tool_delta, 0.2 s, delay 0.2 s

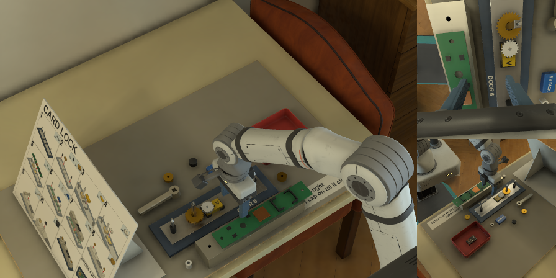R 17 1384 892, 1 100 0, -54 0 84, 64. Camera 2261, -3 79 62, 100 3 0

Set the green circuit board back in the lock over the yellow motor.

R452451493500500499500
